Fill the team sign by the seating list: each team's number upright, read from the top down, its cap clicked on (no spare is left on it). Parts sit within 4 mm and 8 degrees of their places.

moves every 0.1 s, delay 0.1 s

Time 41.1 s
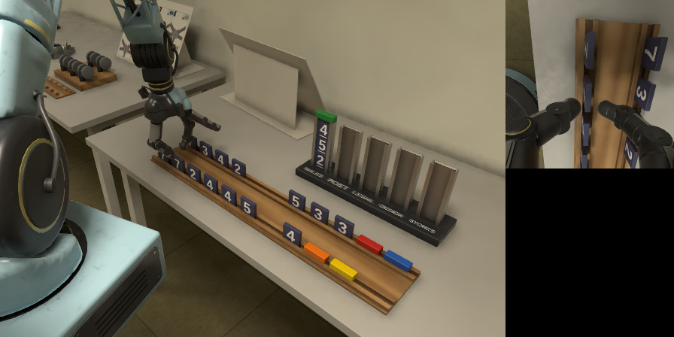C534 R447646493508599509568488572021t500477676i530624658m500521678r470622659e433478428

R501520502t500501500i500501499m500499500r500502498
R501519501t500504500m500497500r500503497
R500512499500501500500t500504500m500498501
R500505499m500497501
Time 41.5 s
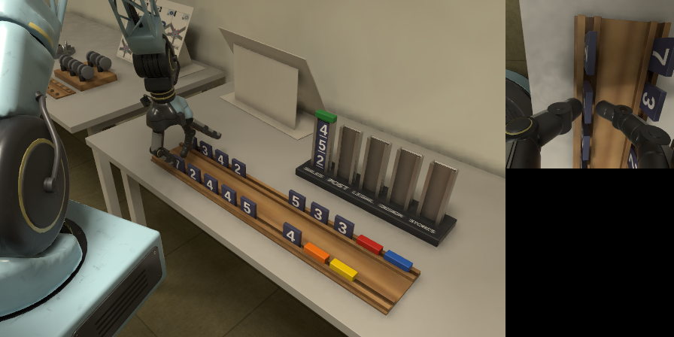C534 R447653494508599509568488572016t500479675i530622660m500518677r470621660e433484432

Rt500504500m500496500
Rt500504500m500495500
Rm500495500
Rt500501500m500499500
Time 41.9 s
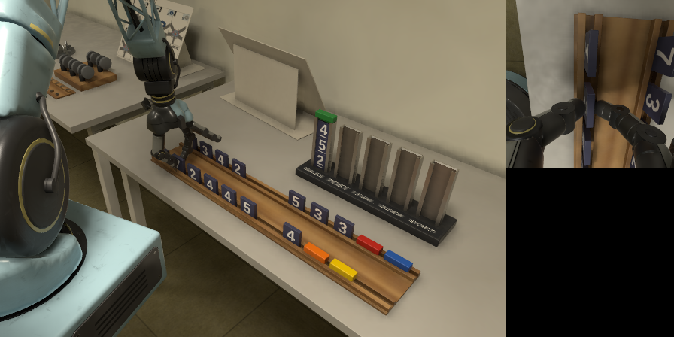C534 R447655494508599509569488571008t500483675i530623659m500514678r470621660e433485433

R500497499t500508497i500499500m500486494r500502498
R500490500t500517492i500496503m500474486r500498501
R503481501t500523488i500493506m500466479r500494504
R510473502i500494505m500467481r500493505
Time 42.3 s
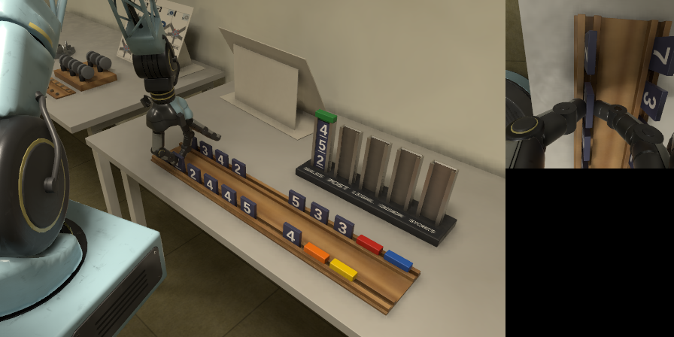C534 R447652494508599509569488571003t500485675i530617664m500511677r470617663e433483432

R521468501t500522489i500495504m500467481r500495503
R531464498i500495503r500499501
R539465495i500496503r500501499
R544469493e531482479
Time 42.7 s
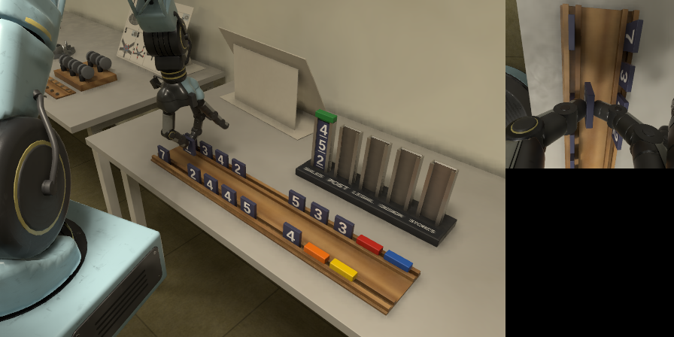C534 R458637494508599509569488571002t500486675i530608670m500511677r470607671e438475425

R546474492
R548477490i500501499r500496502
R548479490r500494503
R549481489
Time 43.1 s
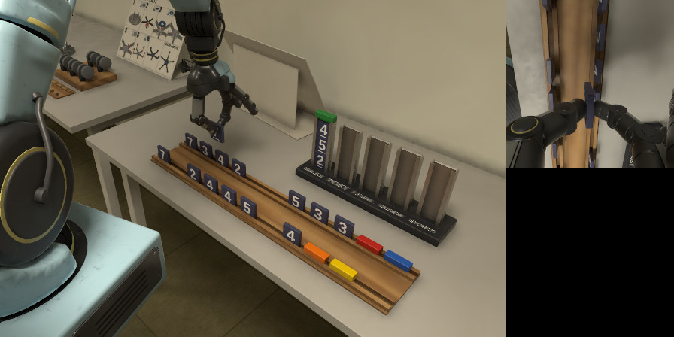C534 R478626490508599509569488571002t500486675i530607671m500511677r470606671e451468416

R551483489r500494503
R551484488r500494503
R551485489
R551486490i500504497r500496502
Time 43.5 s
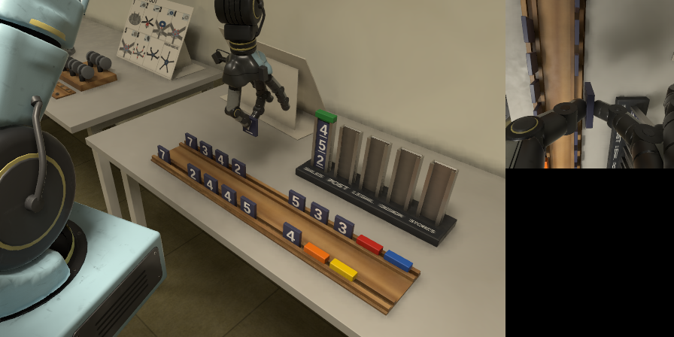C534 R500619485508599509569488571002t500486675i530604673m500511677r470599675e462465409

R551487490
R551489490
R552489491
R553490491
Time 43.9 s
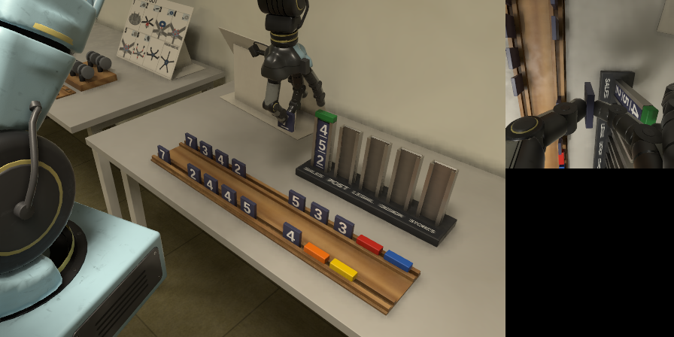C534 R522614481508599509569489572002t500486675i530602674m500511677r470596676e473465403

R553491493
R553492494
R550493497
R545494500
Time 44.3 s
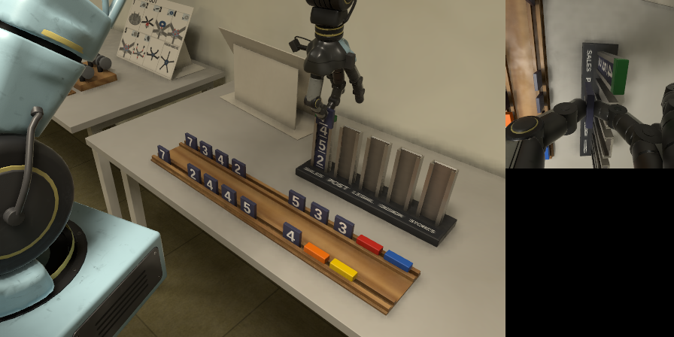C534 R545610478508599508569489571002t500486675i530602674m500511677r470596676e485468400

R535496502
R525497503
R515498502
R507499501
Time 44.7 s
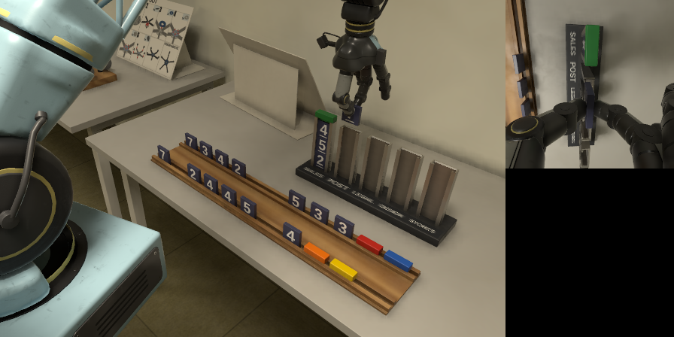C534 R559608479507599508569489571002t500486675i530602674m500511677r470596676e492473400

hold
hold
R499500500500499499500
hold
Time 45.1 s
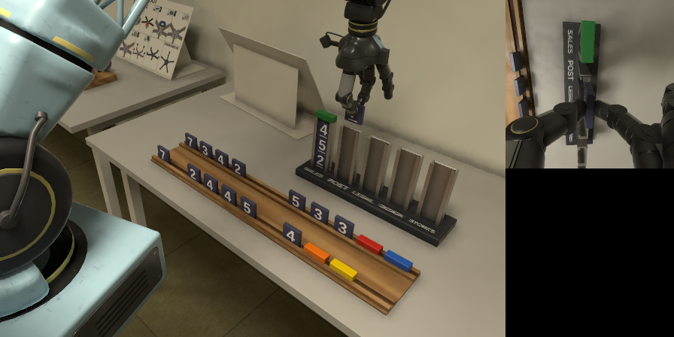C534 R560608479508599508569488571002t500486675i530602674m500511677r470596676e493474400

R500500500500500500500
R500503499
R499510499
R498515500
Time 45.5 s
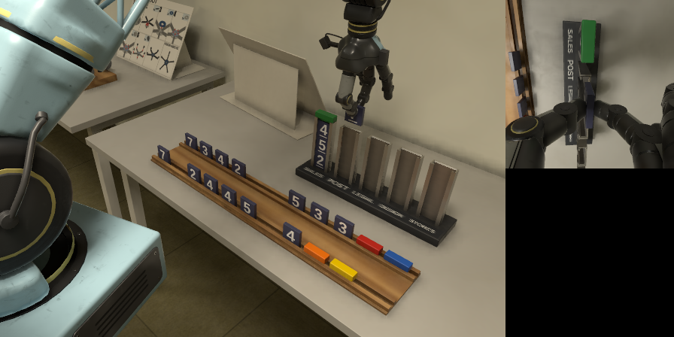C534 R560609479508599509569488572002t500486675i530602674m500511677r470596676e493474401

R499516500
R500516500t500511495i500503498m500482492
R500517500t500501500i500501500m500499500
R500514500t500499500m500501500
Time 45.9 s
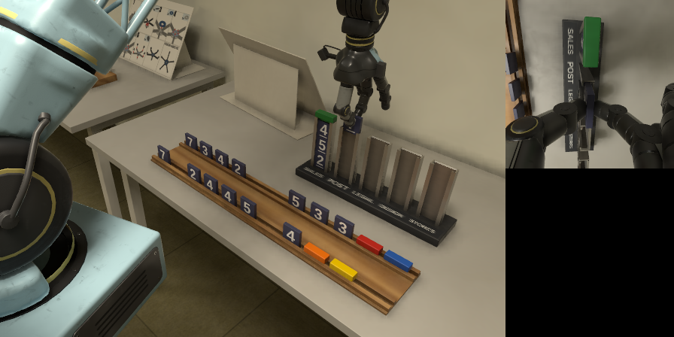C534 R560616479508599508569488572003t500485675i530601675m500511677r470596676e495476403

hold
Rt500499499m500500499
Rm500500499r500502499
Rt500495500i500505497m500506500r500507497
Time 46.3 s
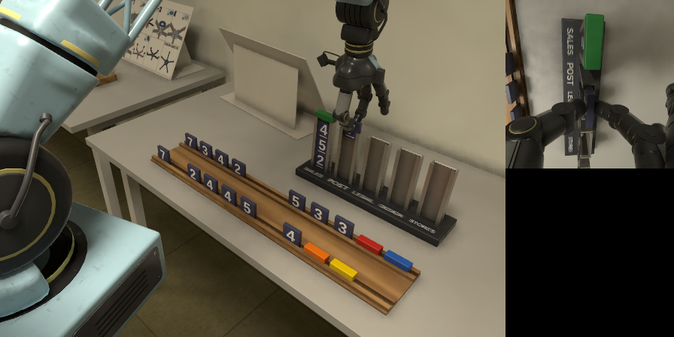C534 R560619479508599508569488572007t500483675i530602674m500514677r470596676e496478404

Rt500491501i500513491m500508500r500517490
Rt500492501i500515489r500520487
Rt500496501i500510493m500504501r500518487
R500499500i500511491m500501501r500513490
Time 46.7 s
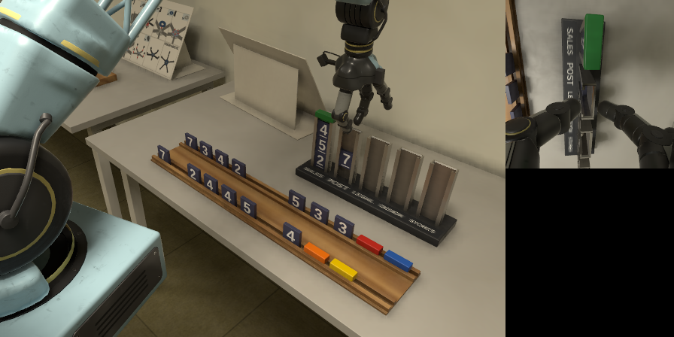C534 R560619479508599509569488572022t500476675i530614666m500521677r470613666e496478404

R500494500t500501500i500508493r500508494
R497488497t500501500
R491486488i500505496r500502498
R483488477i500503497
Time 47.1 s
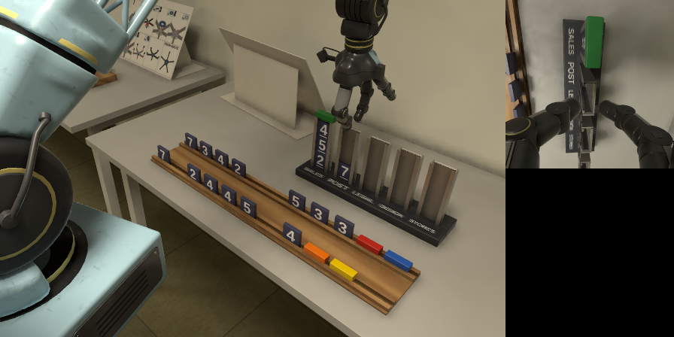C534 R559616478508599509569488572022t500476676i530620661m500522678r470624657e495476403

R476494466i500505496r500501499
R472503460r500504496
R472512458
R474519460r500504497
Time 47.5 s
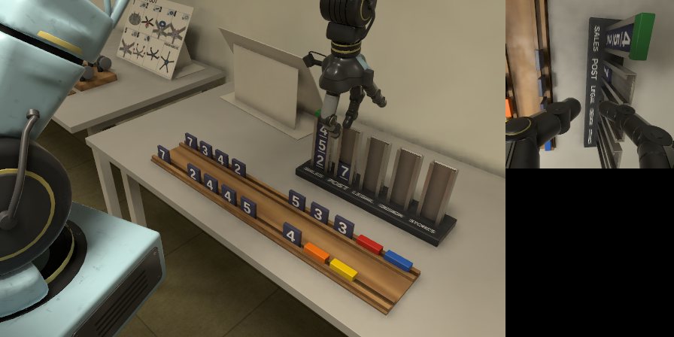C534 R548615463509599509569487572022t500476676i530624657m500522678r470622659e489466395

R477526463
R481532466r500502498
R487540471
R492543478
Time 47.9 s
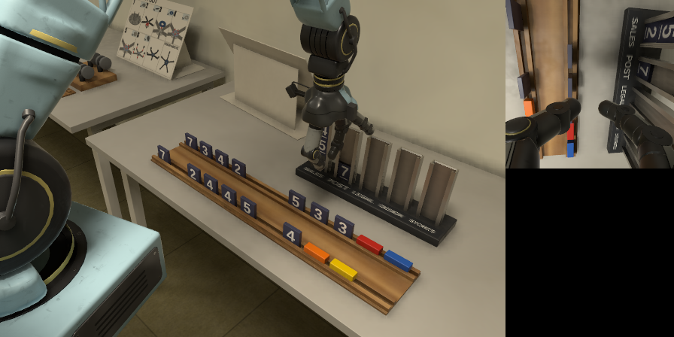C534 R539627448508599509569488572022t500476676i530625657m500521678r470625657e488463391

R497542486
R500536492
R502527496
R503517498
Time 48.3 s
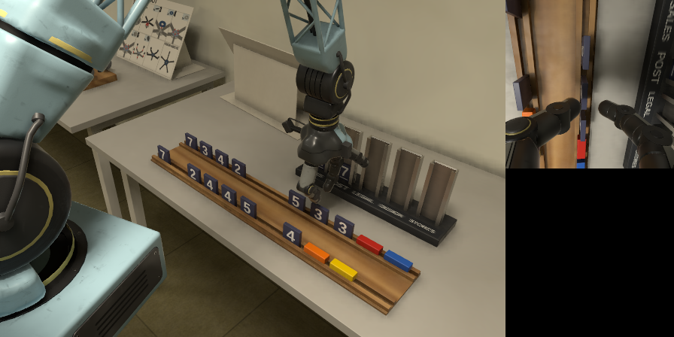C534 R538644442508599509569488572022t500476676i530625657m500521678r470625657e496472396

R502508499
hold
hold
hold
hold
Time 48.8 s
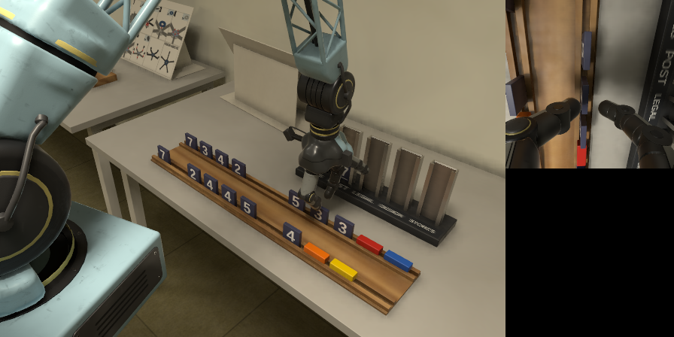C534 R539647442508599509569488572022t500476676i530625657m500521678r470625657e498475398

R498507499t500502500m500498500
R497515498500500501500t500503499i500499501m500494498r500499501
R498518498t500510497i500495504m500483494r500494505
R500514499t500502500i500500499m500498500r500499500
